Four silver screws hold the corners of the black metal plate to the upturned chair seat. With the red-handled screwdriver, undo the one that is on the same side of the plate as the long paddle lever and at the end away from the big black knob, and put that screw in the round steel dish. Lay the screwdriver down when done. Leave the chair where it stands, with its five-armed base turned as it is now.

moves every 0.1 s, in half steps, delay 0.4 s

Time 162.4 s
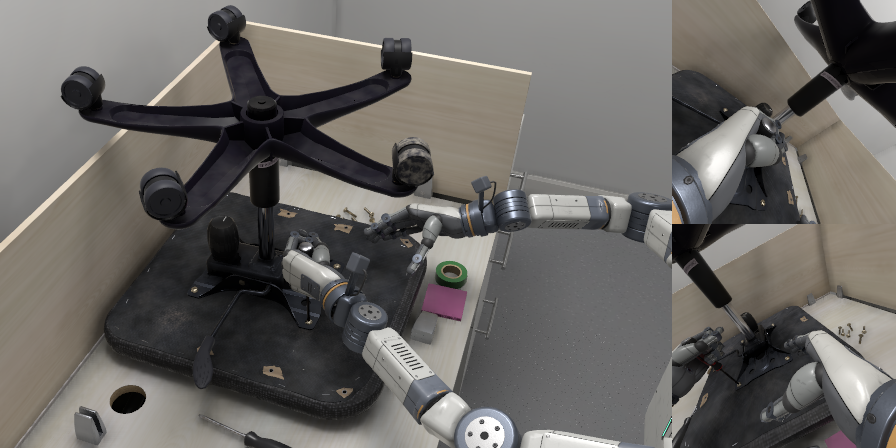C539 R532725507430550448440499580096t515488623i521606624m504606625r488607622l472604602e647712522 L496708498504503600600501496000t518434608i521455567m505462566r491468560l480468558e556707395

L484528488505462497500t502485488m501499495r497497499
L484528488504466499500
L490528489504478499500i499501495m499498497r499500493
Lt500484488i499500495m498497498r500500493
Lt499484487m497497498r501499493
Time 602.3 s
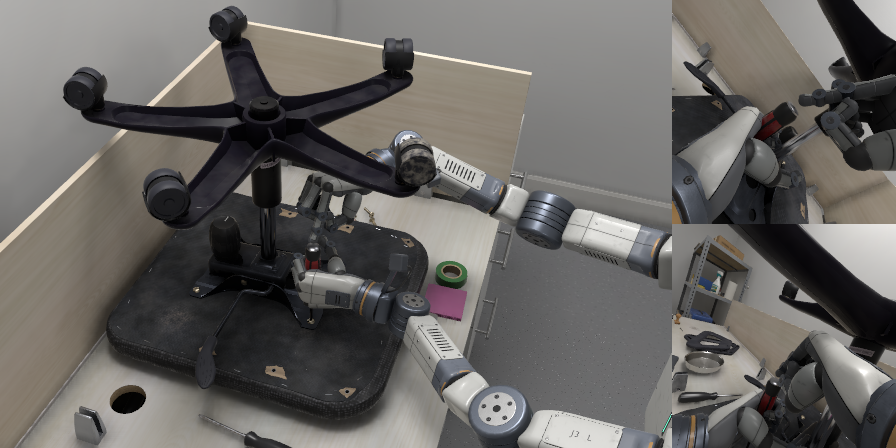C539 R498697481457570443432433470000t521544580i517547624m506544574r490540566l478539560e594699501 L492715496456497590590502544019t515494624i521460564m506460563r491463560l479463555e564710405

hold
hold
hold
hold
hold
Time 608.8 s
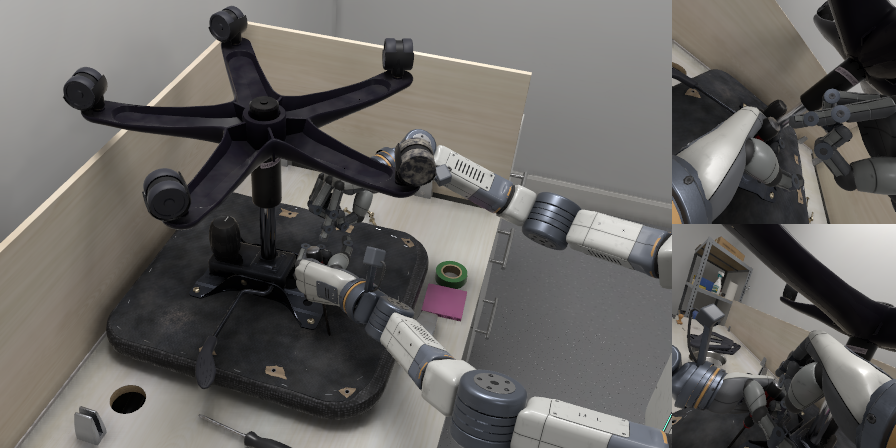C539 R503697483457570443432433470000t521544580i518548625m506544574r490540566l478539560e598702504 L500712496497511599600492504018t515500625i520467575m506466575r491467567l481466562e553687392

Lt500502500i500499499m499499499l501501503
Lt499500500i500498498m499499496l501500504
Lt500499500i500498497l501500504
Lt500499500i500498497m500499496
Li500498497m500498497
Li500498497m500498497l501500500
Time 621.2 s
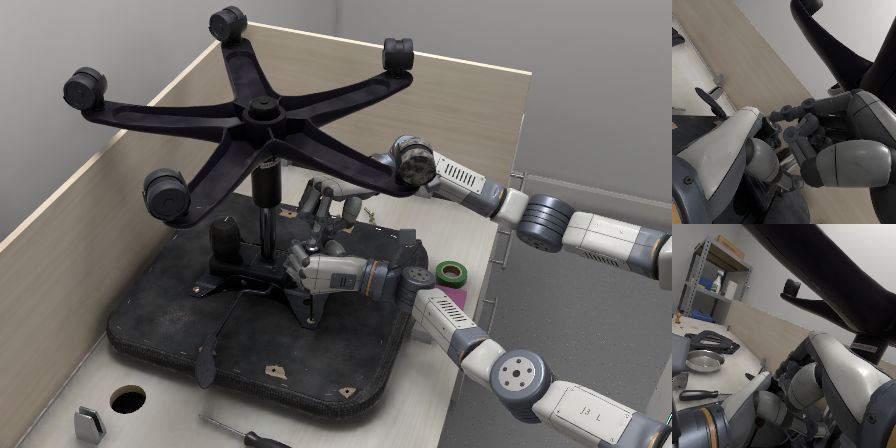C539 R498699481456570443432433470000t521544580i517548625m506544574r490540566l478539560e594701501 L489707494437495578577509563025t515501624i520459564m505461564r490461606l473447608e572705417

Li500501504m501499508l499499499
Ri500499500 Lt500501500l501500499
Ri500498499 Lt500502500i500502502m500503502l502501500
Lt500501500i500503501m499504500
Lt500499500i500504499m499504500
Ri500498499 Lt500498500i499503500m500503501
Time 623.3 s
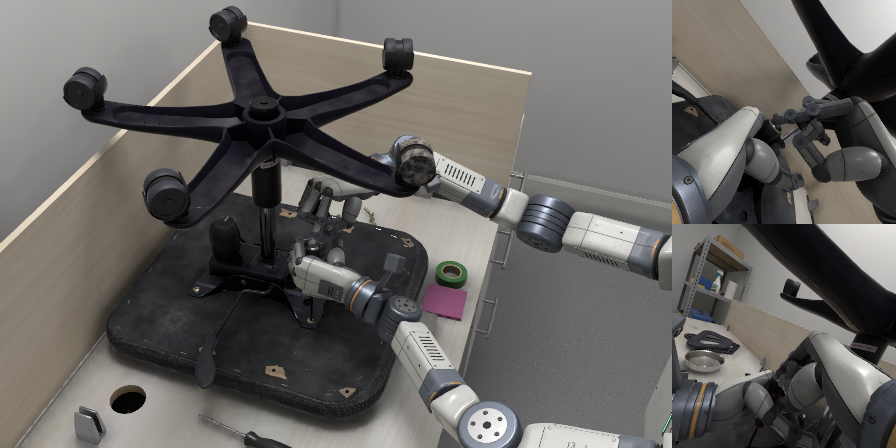C539 R498699481456570443432433470000t521544580i517547624m506544574r490540566l478539560e594701501 L495707496474494596596509526017t515500624i519468577m505466576r490461606l473447607e559708397

L512500503500528500500i501498508
L512500503500534500500i501497508
L510500500498528500500i500497507
Ri499502501 L509502498498520501500i500499501
Ri499501500 L509500498500520502500i499502496m501500501l501500500e496500491
Ri499503501 L506500499500520500500i500503494e495492495
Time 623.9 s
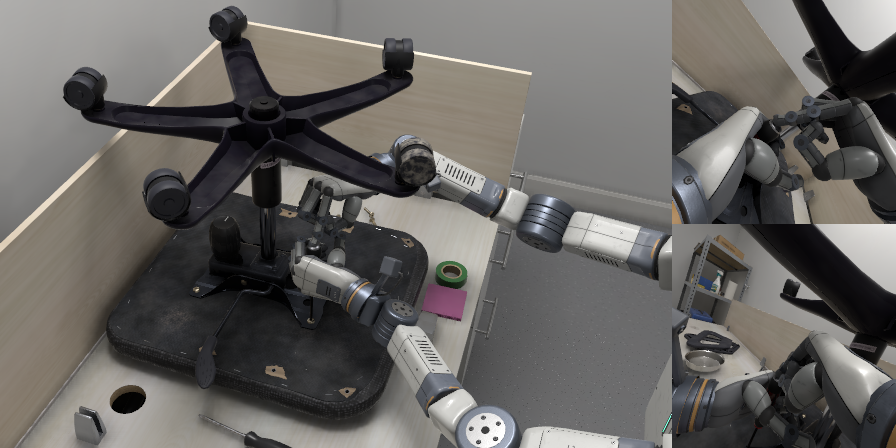C539 R498699481456570443432433470000t521544580i518546624m506544574r490540566l478539560e594701501 L497707496484494599598509517017t515500624i520468578m505466576r490461606l473447607e558708395

L506500501500518500500i499503492
L508502500500520500500i500502492
L509502498500522498500t500501500i499502493
L509502498500522498500i500501497
L510500500500524498500i500500503
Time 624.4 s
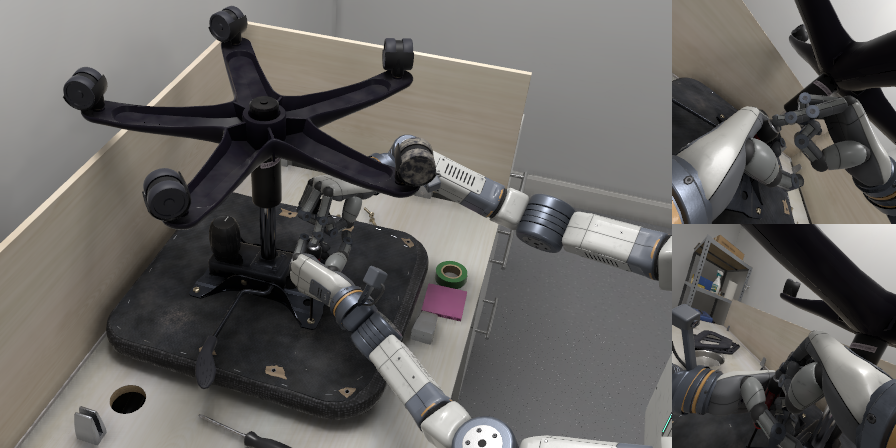C539 R498699481456570443432433470000t521544580i517546624m506544574r490540566l478539560e594701501 L500707496506495600599510494017t515499625i519467580m505466577r490461606l474447607e556708391

L511500497502528499500i501498508
L514500495502532499500i501498508
L513500497500526498500t500499500i501497508
L508500500499514498500t500499500i500497506
Ri500499500 Lt500501500i499498502
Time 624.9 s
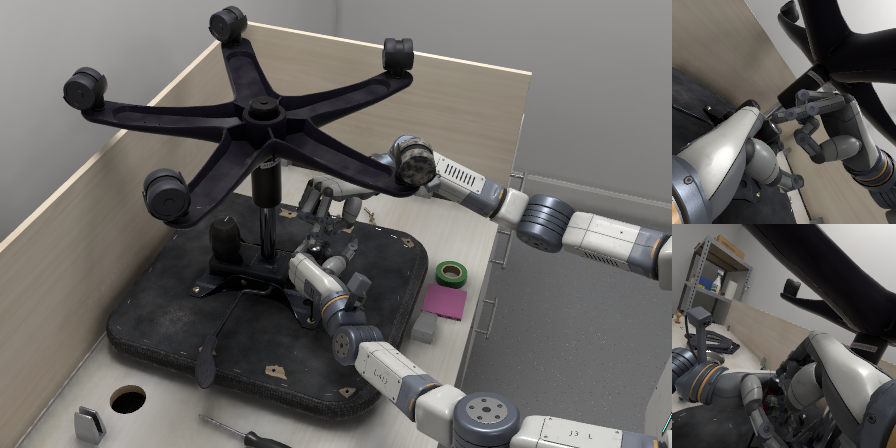C539 R498699481457570443432433470000t521544580i517549625m506544574r490540566l478539560e594701501 L503707496526495597596510475017t515500625i519469573m506466577r490461606l474447607e554698393

Lt500501500i499500496
Lt500500499i499503495m500499499l501501499
Ri500499500 Lt500499500i499503492m500500495
Ri500499500 Li500502492m500500495l501501499
Ri500498499 Li500502492m500499495l500501500
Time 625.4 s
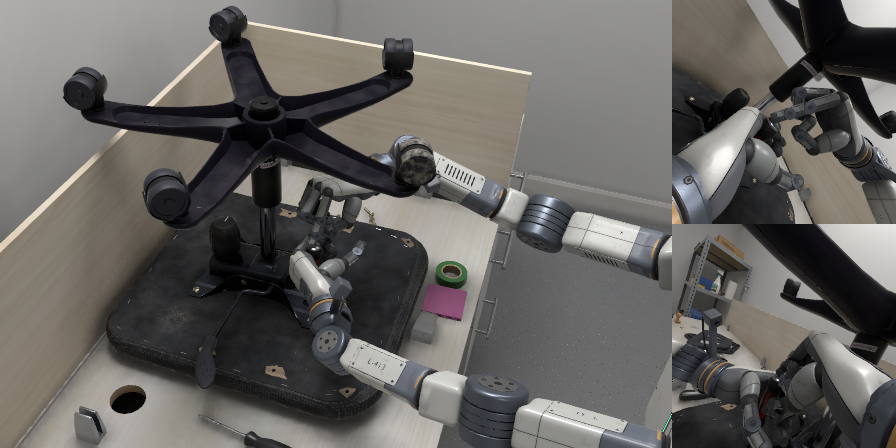C539 R498699481457570443432433470000t521544580i517549625m506544574r490540566l478539560e594701501 L506707494543495590590509458019t515500625i519465584m506466577r490461606l474447607e557698400

Lt500501500i501501493m500498496l500500501
Lt501500500i502499496m500498497
Ri500501500 Lt501500500i502497500m500498497
Ri499501501 Lt500499500i501495502m500498497
Ri499502501 Li500495502m500498498l501499500
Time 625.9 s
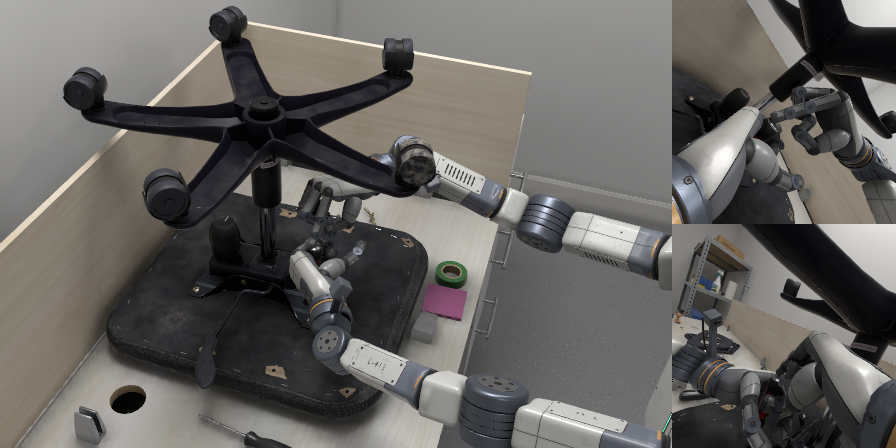C539 R498699481457570443432433470000t521544580i517548625m506544574r490540566l478539560e594701500 L506707495543495590590509458017t515500625i519469572m506465571r490461606l474448606e557698400

Ri499502501 Li499495502m500497498l501499499
Ri500499500 Li498495500m499497498
Ri500496499 Li498497498l500499499
Ri501494498 Li498499495m499498498
Li500501493m500499498
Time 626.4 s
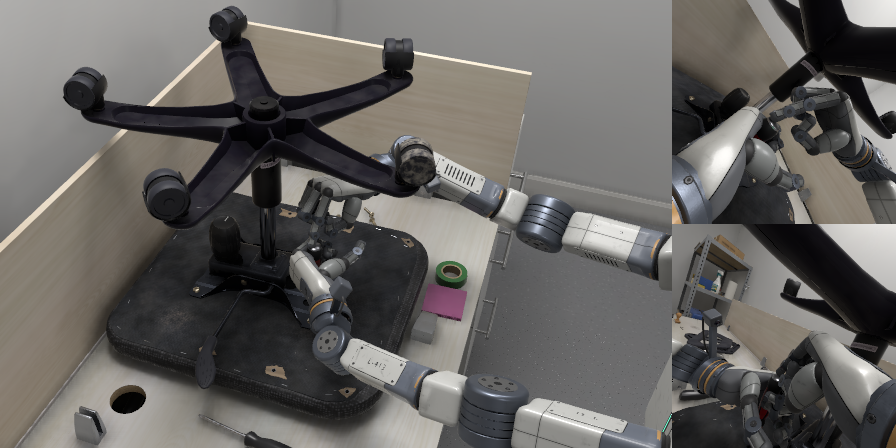C539 R498699481457570443432433470000t521544580i517550625m506544574r490540566l478539560e594701500 L506707494542495590590509458021t515500624i521464571m506463568r490461606l474448607e557698400

Ri501495498 Li502501493l500501501
hold
Ri501495498 L496500499
Ri501494498
Ri501495498 Lt500501500i500499504m501501501l502500500
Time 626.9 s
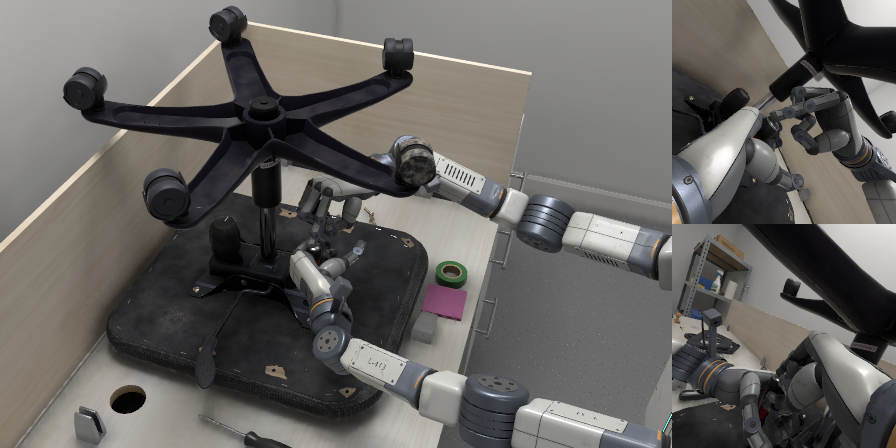C539 R498699481456570443432433470000t521544580i517549625m506544574r490540566l478539560e594701500 L506707495542495590590509458024t515499624i518460568m505461567r490461606l474447606e557698400

Ri501494498 Li500499506m501501502l502500499
Ri500495498 Lt500502500i500499506m501501502l502500499
Ri500496498 Li500498504
Lt500499500i500499499m500499499
Lt500499500i499499495m499498497l500500501
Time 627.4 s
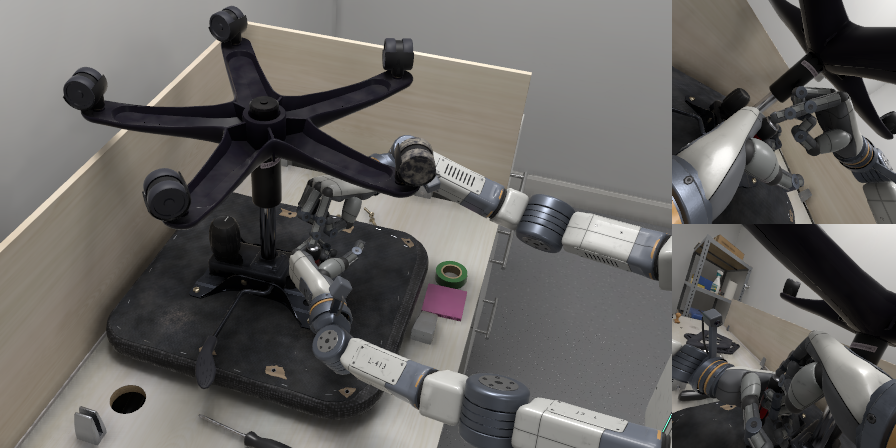C539 R498699481456570443432433470000t521544580i517548625m506544574r490540566l478539560e594701500 L506707495542495591590509458023t515500625i520461565m505462567r490461606l474448607e558698401

Ri500496499 Li499500494m498498497
R500502498 Lt500503500i500500494m498498497
Ri500498499 Lt500502500i501500494l500501500
R500504500i500499499 Lt500500499i502501495l500501499
Lt500498500m501499499
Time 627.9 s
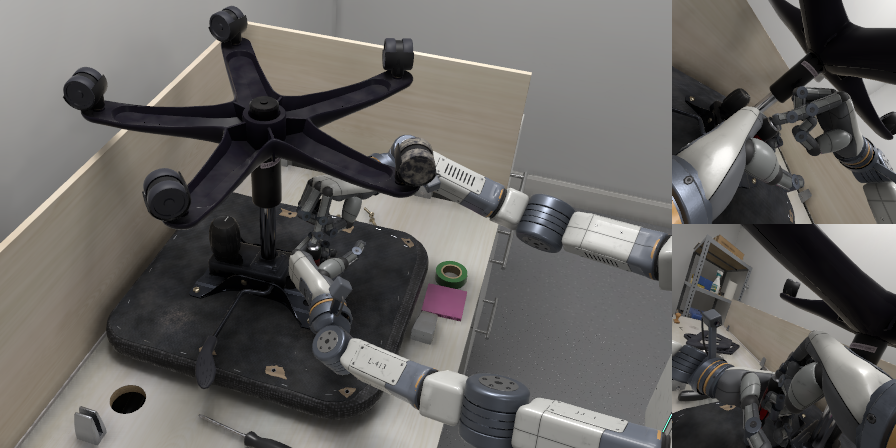C539 R498699481456570443432433470000t521544580i518546624m506544574r490540566l478539560e594701500 L506707495542494591591509459024t515500625i520460569m506462568r490461606l474447607e558698401

Ri500499500 L500500500500500500500i501500500m502499500l500500499
Ri499501501 Lt500502500i500499503m503499501l500499499
Ri499500500
Ri500497499
Ri500498499 L497502503500492500500t500498500i499500501m498501500l501500501e492486490
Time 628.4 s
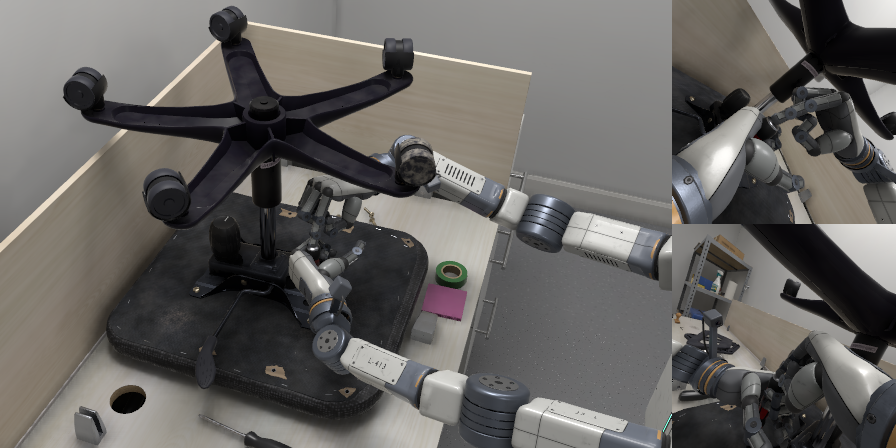C539 R498699481456570443432433470000t521544580i517547624m506544574r490540566l478539560e594701500 L506707495542495591591509459024t515501624i521462563m504462566r490461606l473449607e558698401

L493502504502480500500i498500501l503502500e483482469
L488504505500472502500t500501500m497501499l503502501
L488502505500470502500t500501500i498499500m497500498l501500501
Ri500499499 L489502503500470500500t500499500
L489502503500470500500i501498499m500498499
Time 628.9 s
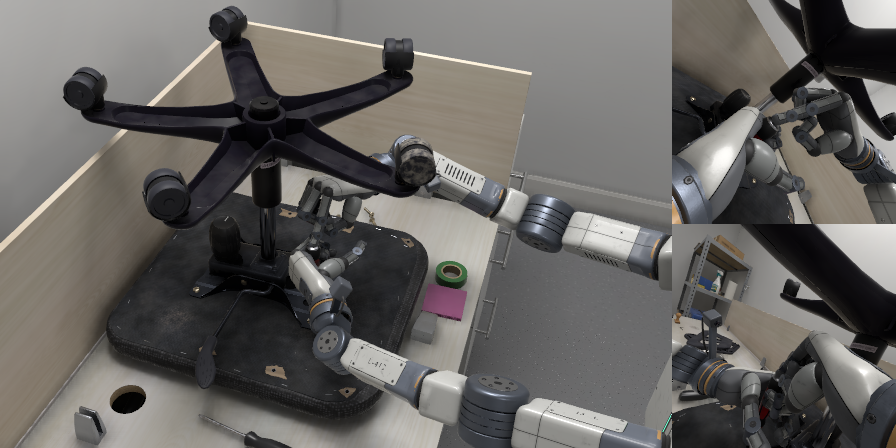C539 R498699481456570443432433470000t521544580i517546624m506544574r490540566l478539560e594701501 L505707495540494591591509460026t515502624i521461566m507462567r490461606l473448606e557697400

L489502503500472502500e506538493
L489502502500474502500
L489500502500474500500
R500502500 L487500501500474500500
Ri500501500 L483500502500464500500e513512524
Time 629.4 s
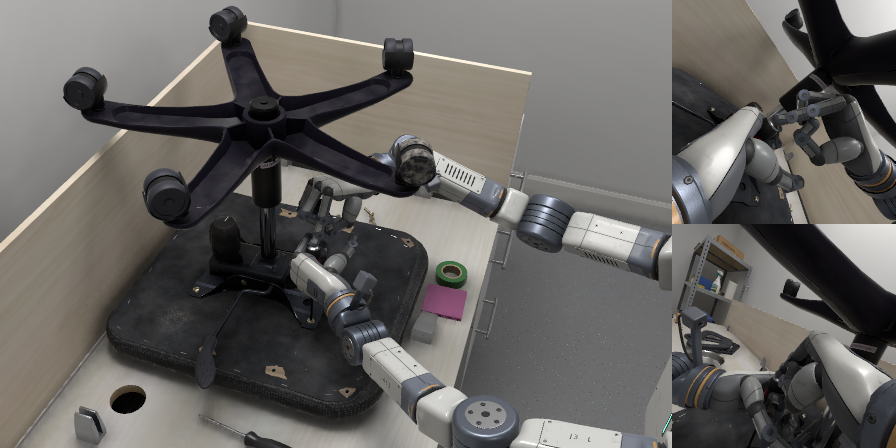C539 R498699481456570443432433470000t521544580i518545623m506544574r490540566l478539560e594701501 L501707496512494599599509488023t515500624i519461567m503462566r490461606l474448607e555703391

L477502501500450500500
Ri499502501 L476502498498442500500t500503500i501501500m502500501l500499499
L476502496498440500500t500502500i501502499m503500502l499498499
Ri499504501 L481502495500448500500t500500499i501503499l498498499
Ri499504501 L485502494500458500500t500498500i500502498m502500501l499499500
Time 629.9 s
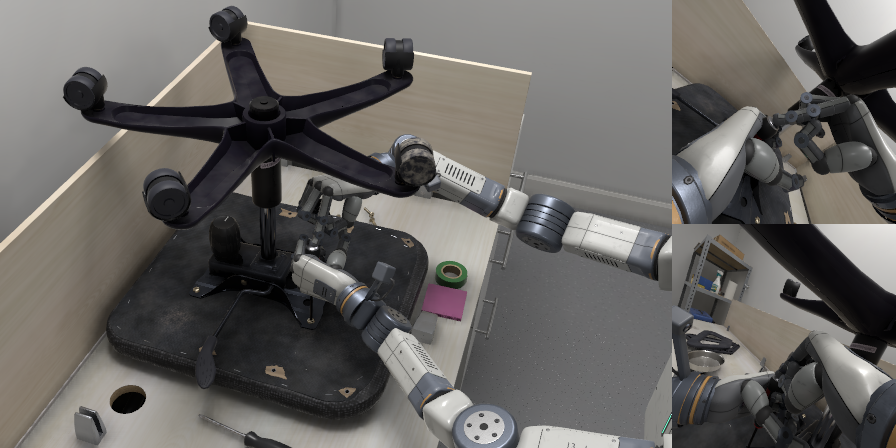C539 R498699481457570443432433470000t521543580i518545623m506544574r490540566l478539560e594701501 L497707497489494599599509512024t515500624i520460567m504462566r490461606l474448607e556706394

R499504498 L491502494500474500500i500500498l501501501
Ri499505501 L497500497500488500500t500501500i499498499m499499498
hold
R498502500i499505502
Ri499506502 Lt500499500i500501502m499500500
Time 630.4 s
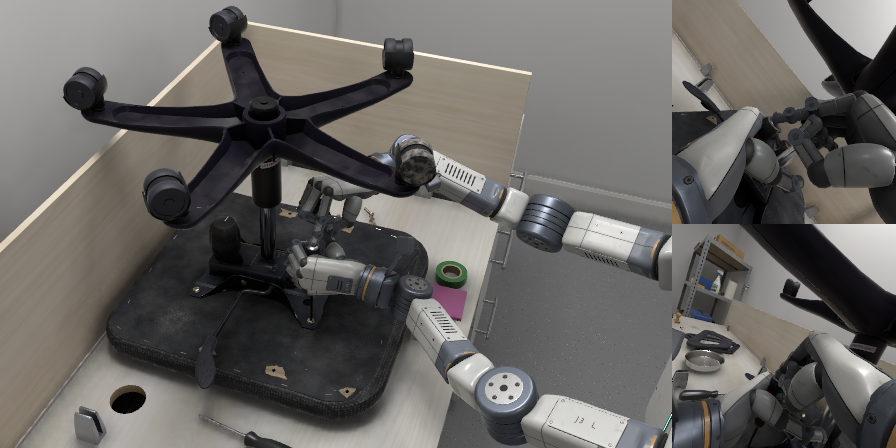C539 R498699481457570443432433470000t521544580i517546624m506544574r490540566l478539560e594701501 L490707495442495582581509558022t515500624i521463566m507462568r490461606l472446606e568705414

Ri499504501 Li500502503m500501505l501500499
Lt500501500i501502504m500499507l502500499
R500502500i499502500 Lt500501500i501501504m501499508
Ri499501500 Lt500499500i500502503m501500505l501500500
Ri499500500 Li499502503m500503502
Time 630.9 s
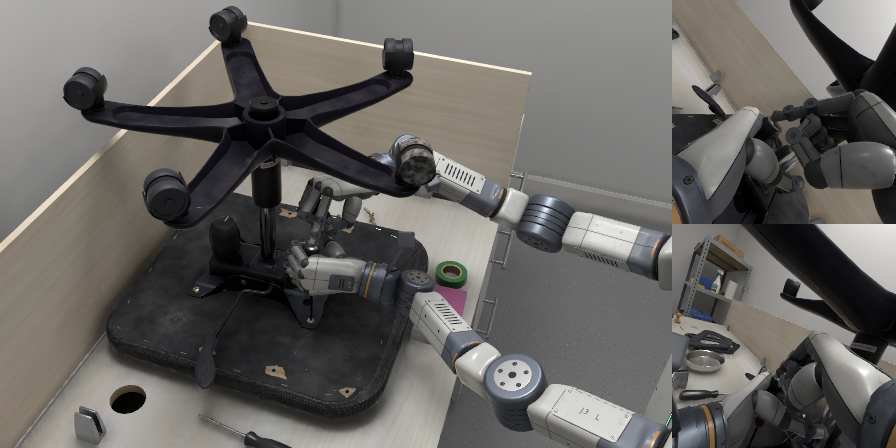C539 R498699481457570443432433470000t521544580i517552626m506544574r490540566l478539560e594701500 L489707495440495580580509560023t515501624i520462567m506462568r490461606l474448607e569705415

Ri500498500 Lt500499500i498503501m500503499
Lt500501500i498503501l500501500
R500502500 Li498503501
Ri500497499 Lt500499500
R498504500i500496499 Lt500499500i500502503l501500500
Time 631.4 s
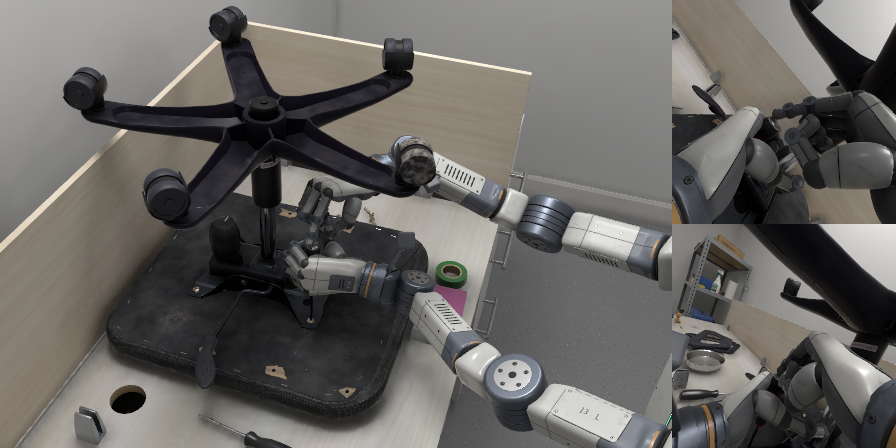C539 R498699481457570443432433470000t521544580i516553626m506544574r490540566l478539560e594701501 L489707495440495580579509560020t515500624i520465572m507464576r490461606l474447607e569705415

Li502500504
Ri500496499 Li502499503
Ri500496499 Li502498501
Ri500496499 Li500498499
R500504500i501496498 Lm499501501
Ri500496499 L503500503500510500500
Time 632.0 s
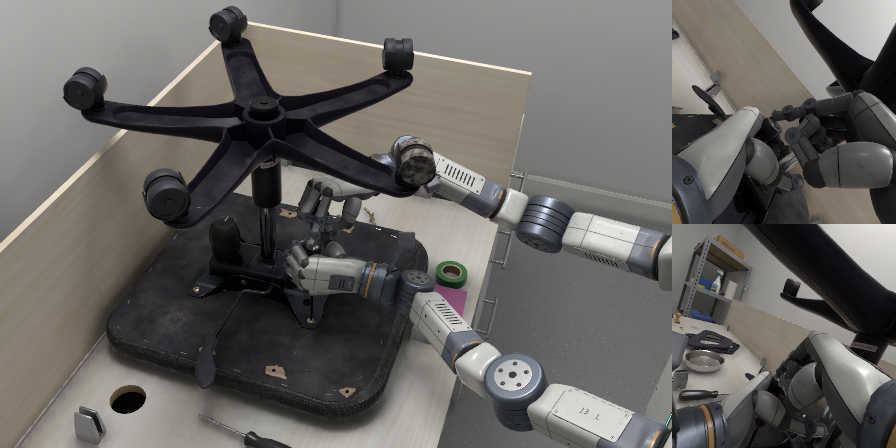C539 R498699481456570443432433470000t521544580i517550625m506544574r490540566l478539560e594701500 L490707495440495580579509560018t515500624i520468577m507465575r490461606l474448607e569705415

Ri500496499 L509498506500524500500
Ri500499500 L513498505500542500500e451506424
Ri500497499 L521498507501560502500e450502412
L524500504500560502500e459498422
R498504500 L520502501500550500500e474498444
L518500500500542500500e484494465
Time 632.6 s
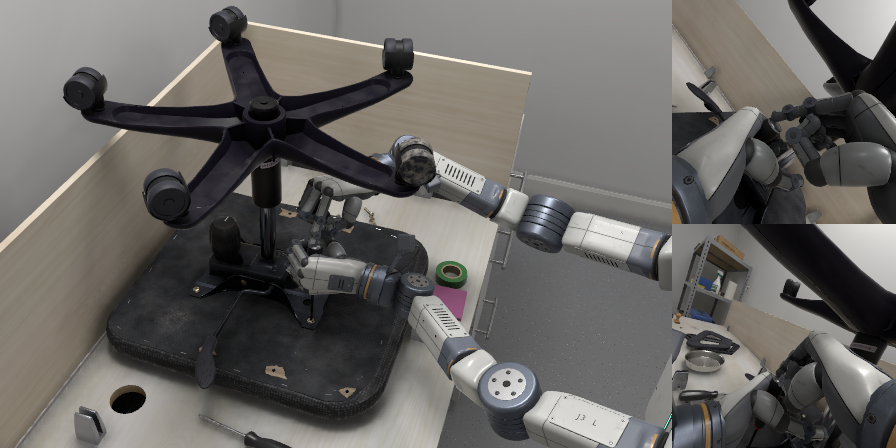C539 R498699481456570443432433470000t521544580i517548625m506544574r490540566l478539560e594701500 L491707495447495584584509554018t515499624i520467576m506466576r490461606l474448607e566706410

L516500500500540500500i500500501e489494477
L513500499500534500500e493492486
Ri500499500 L509502498500526500500
L509502498500522500500
L509500498500524500500i499500500
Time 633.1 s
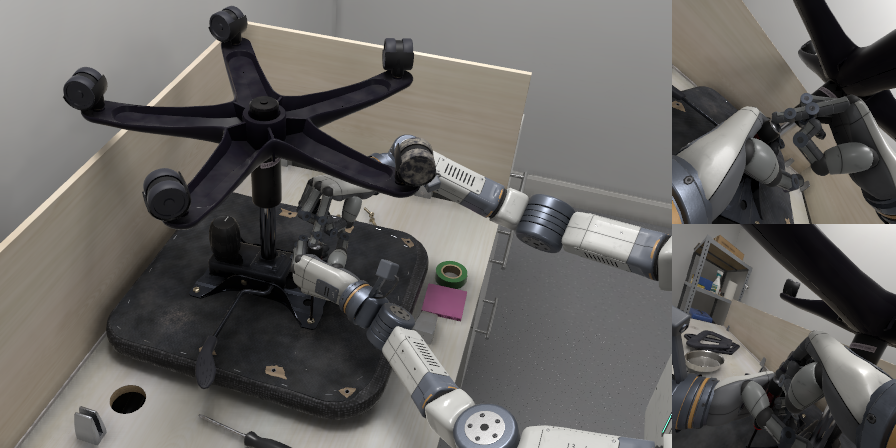C539 R498699481456570443432433470000t521544580i517546624m506544574r490540566l478539560e594701500 L499707497495494600599510505018t515499624i520467576m506466576r490461606l474448607e556706392

Ri499500500 L511500498500524500500
Ri500501500 L511500498500528498500
L511500497500532498500i500500499
L514500495500534498500i501500499
L511500497499524498500
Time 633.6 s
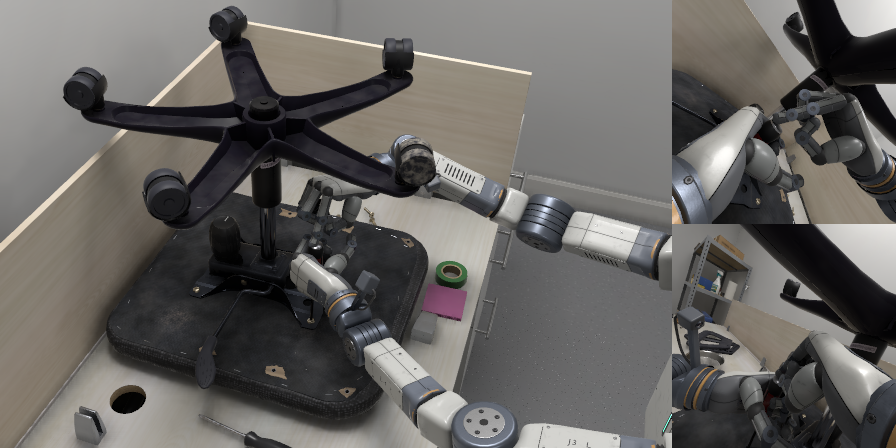C539 R498699481456570443432433470000t521544580i517546624m506544574r490540566l478539560e594701500 L502707496517495598598510484018t515500624i520467577m506466576r490461606l474448607e554701392

Ri499502501 Li502500499
R500504500
Li500501500
Ri499503501 Li499499496m500499495
Li498499496m500500494
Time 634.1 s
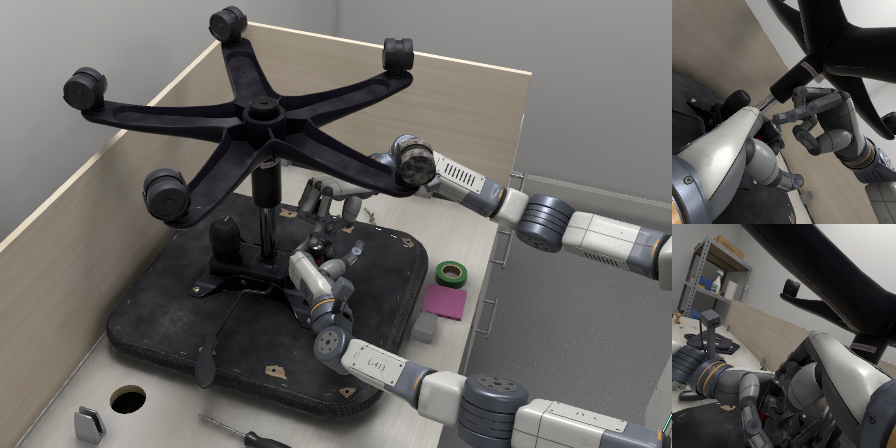C539 R498699481456570443432433470000t521544580i518545624m506544574r490540566l478539560e594701500 L506707495543495590590510458018t515500624i520467576m506466576r490461606l474448607e557698401

Lm500500494
Lm500499495
Lm499499495
Lm499498496
hold
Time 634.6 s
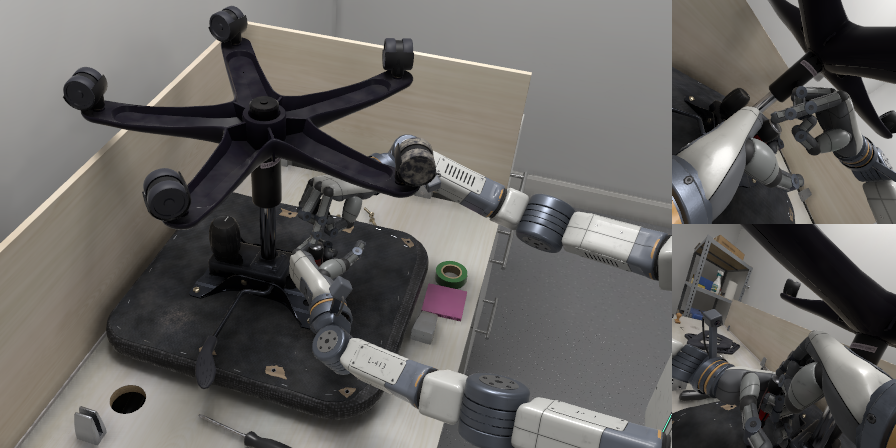C539 R498699481457570443432433470000t521544580i517549625m506544574r490540566l478539560e594701501 L506707495543495590590509458019t515499624i519466572m506465571r490461606l474448607e557698401

Ri500499500 Lm500497498
Lm501496499l500499500
Ri500498499 Lm501496500
Lm501495501
hold
Ri501495499
Ri500496499 Lm500498497l501501500
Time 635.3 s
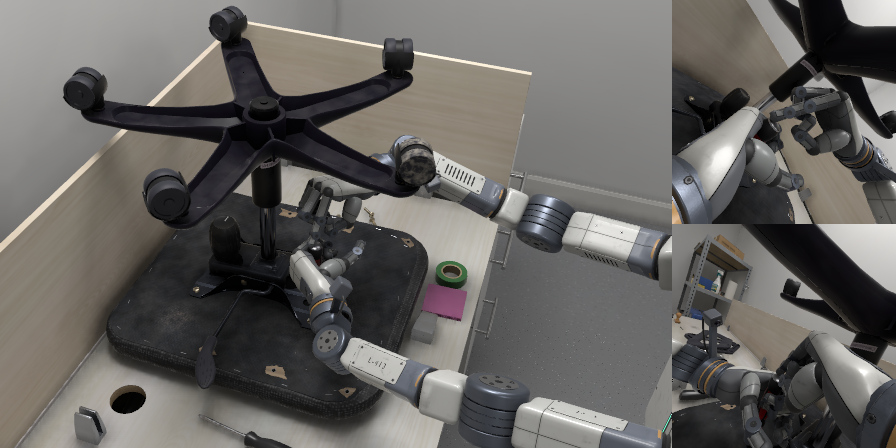C539 R498699481457570443432433470000t521544580i517550625m506544574r490540566l478539560e594701501 L506707495542495590590509458020t515499624i519465572m505463566r490461606l474447607e557698401

Ri501495498 Lm499499495
Ri500496499 Lm499500493l501502501
Lm498500493
R500504500i500496499 Lm499499493l501501500
L494502501500492500500m499498496l501500499
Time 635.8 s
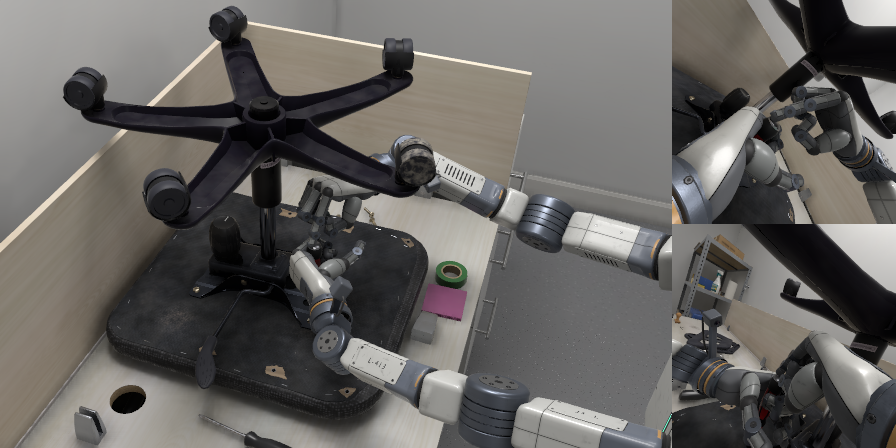C539 R498699481457570443432433470000t521544580i517550625m506544574r490540566l478539560e594701500 L506707495542495590590509458021t515499624i519465572m506461568r490461606l474447607e557698401

R500502500 L489502503502478500500m501497499l500496500
L487502503500470500500m501495502l500495500e479494458
L489502503500470500500m502495502l500495500e488506466
L489502503500472502500
L489502503500474502500
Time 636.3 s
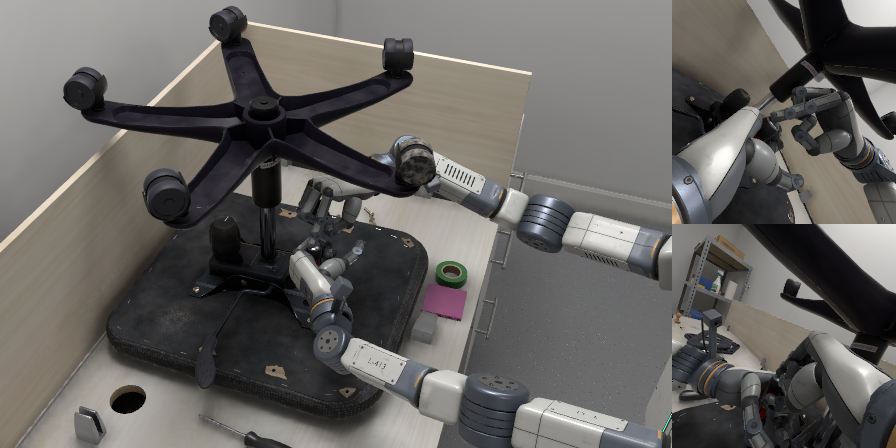C539 R498699481456570443432433470000t521544580i517548625m506544574r490540566l478539560e594701500 L505707495538494592592509463020t515499624i519466572m504463562r490461606l474449607e556697397

L489500502500474502500m499499498l501504500e503536495
L489498502500472502500m498498497e506526499
Ri500498499 L489498502500470502500m497498497
L485500501500466502500l502504499
L484502500500462502500m499497498l502504498
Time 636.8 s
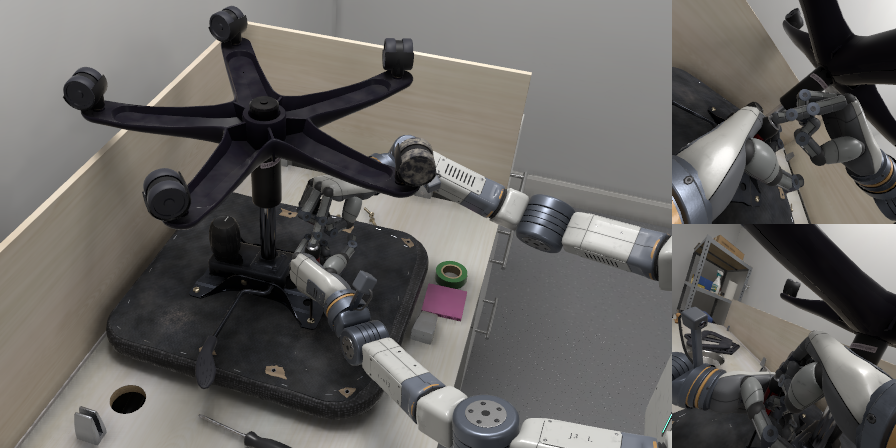C539 R498699481456570443432433470000t521544580i517547624m506544574r490540566l478539560e594701501 L501707496515494599599509486021t515500624i519465572m506461565r490461606l474443607e554701392

L482502500498458500500m501496499l502504498
L476502498498446500500
Ri500501500 L472502495498438500500
Ri500499500 L477502492498444500500
L485502492500460500500
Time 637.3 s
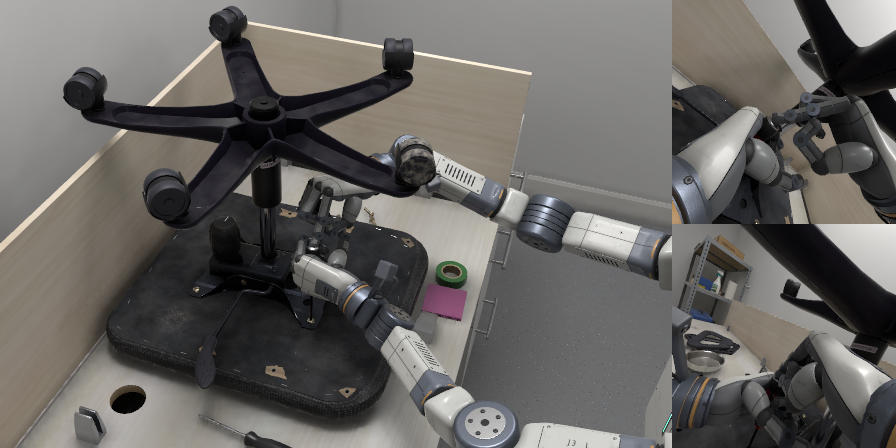C539 R498699481456570443432433470000t521544580i518545624m506544574r490540566l478539560e594701501 L497707497486494599598509515021t515500624i519465572m504462564r490461606l474449607e556704395

Ri500501500 L493502496500478500500
R498502500i499502500
R498504500
Ri500501500
Ri500501501 Li500501503m500501505l499494502
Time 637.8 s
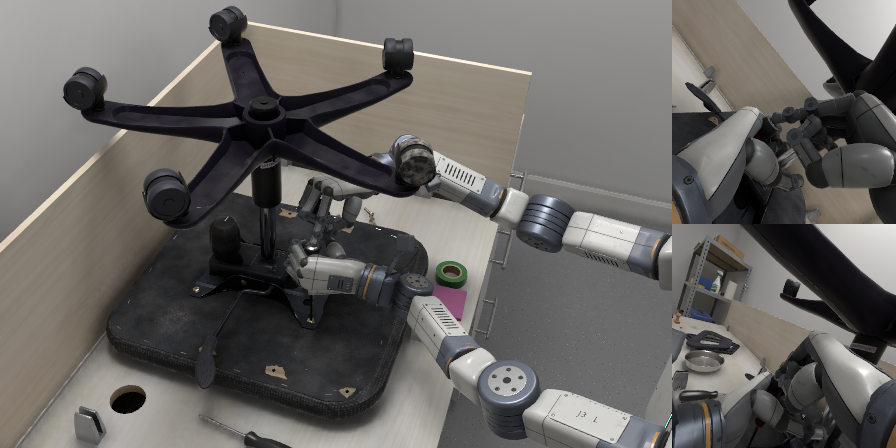C539 R498699481456570443432433470000t521544580i517546624m506544574r490540566l478539560e594701501 L490707495443495582581509558021t515500624i519465572m505461565r490461606l475451606e567704413

Lm500499507l498491503
Ri500499500 Li500501503m501499507l498490503
Li500502503m501499508
Ri500499500 Ll501502499
Li500502502m500503502l502506498
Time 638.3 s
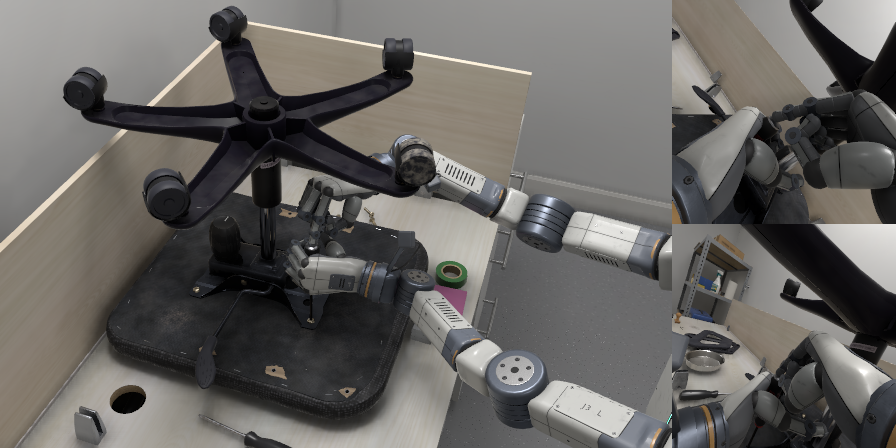C539 R498699481457570443432433470000t521544580i517549625m506544574r490540566l478539560e594701500 L489707494440495580579509560020t515500624i519466574m505462569r490461606l474446607e569704415

Li499502500m499504500
Li499501498m499504500
Li499500496
Ri499501500 Li500498497m500501500
hold
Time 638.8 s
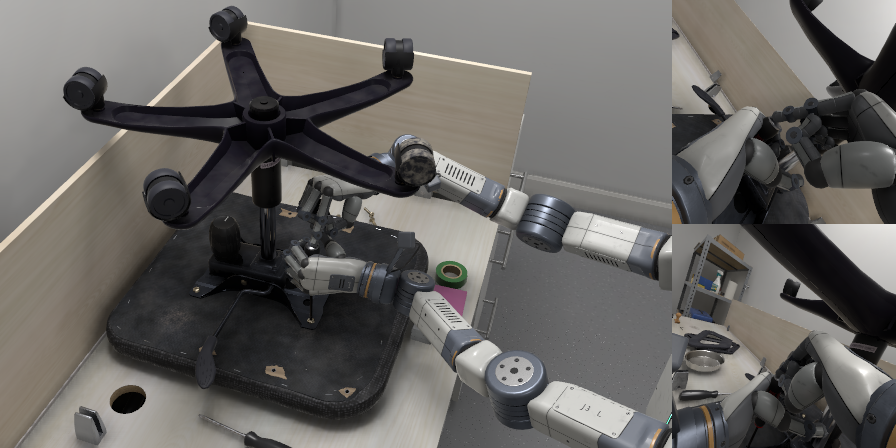C539 R498699481456570443432433470000t521544580i517547624m506544574r490540566l478539560e594701501 L489707495440495580579509560018t515499624i519469578m506463576r490461606l474446607e569704415

Ri499502501 Li501497500
Li501498501
Li502498502
Li501501503
L503500503500510500500i500502502
Ri500499500 L509498504500526500500i499504500
L515498506500544502500i498504499l501502500
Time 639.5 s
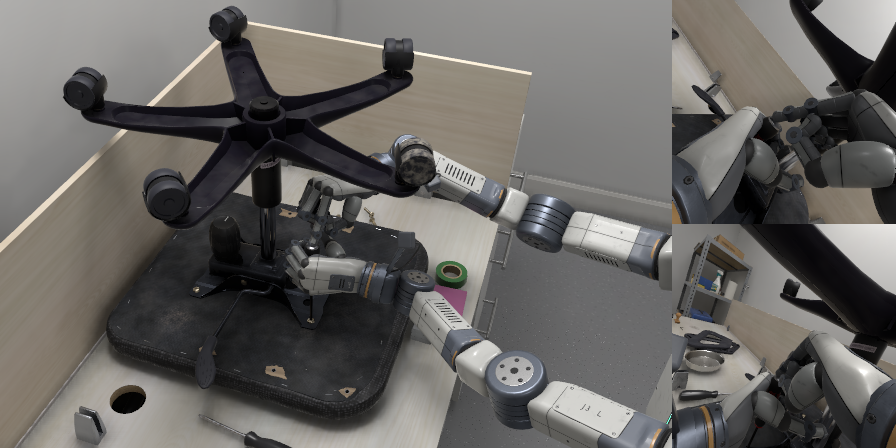C539 R498699481457570443432433470000t521544580i517548624m506544574r490540566l478539560e594701501 L489707495440495580579509560019t515500624i519466575m505465576r490461606l474447607e569704415

Ri500499500 L523498508500560502500i497504497l501501500
L525500506500560500500i497501496
L522500501500548500500i498499496
Ri499502501 L518500500500542500500i501497499e486496466
L516500502500538500500i503495502e491490479
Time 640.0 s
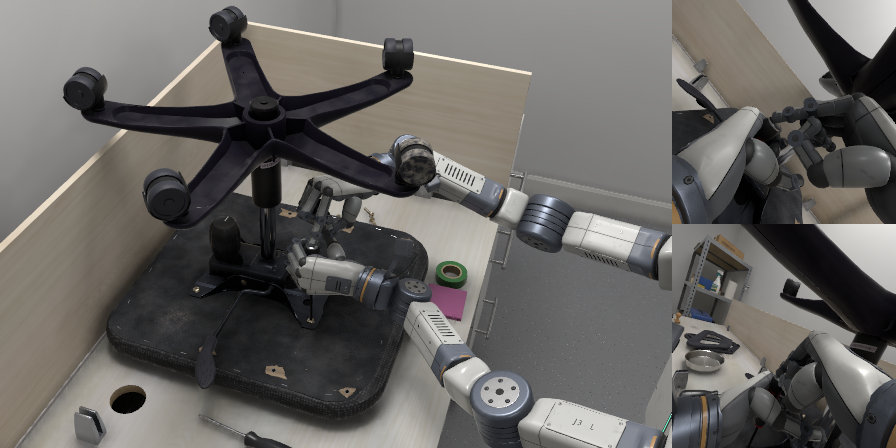C539 R498699481457570443432433470000t521544580i517548624m506544574r490540566l478539560e594701501 L492707496456495590589509545017t515499624i519469577m505465576r490461606l474447607e562706405

L508500500500526500500i503496502e494492490
Li503496504e499496498
L500502500i502499504
Li500502502
L500500500500502500500i499503499
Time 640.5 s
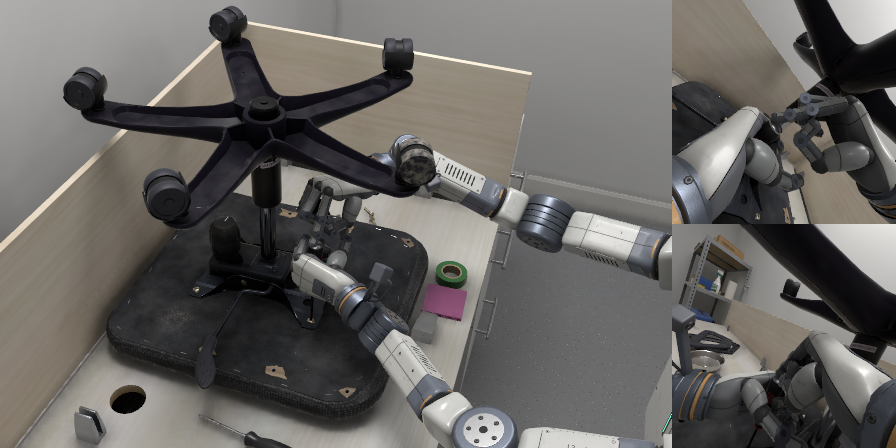C539 R498699481457570443432433470000t521544580i517548624m506544574r490540566l478539560e594701500 L500707497502495600600509498018t515499624i519466575m505465576r490461606l474448607e555705392

L502498499500510500500
L507500498500518500500i499501497
L509502498500524500500i499501497
L511502498500526500500i499501497
L511502497500528498500i499501498
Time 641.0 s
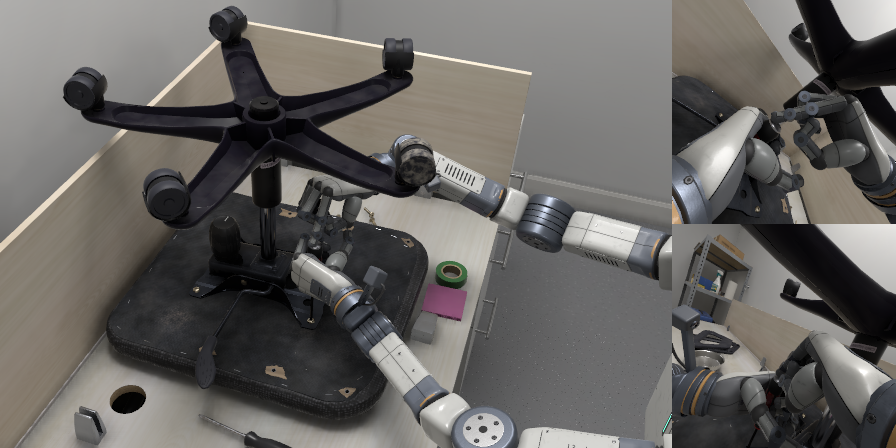C539 R498699481457570443432433470000t521544580i517548625m506544574r490540566l478539560e594701500 L500707497505494600599509495019t515500624i520466578m505465576r490461606l474448607e555704391

L512500495500532498500
L514500495500534498500i500500501
L511502498499524498500i501499503
Li502498505
Ri499502501 Li502498505
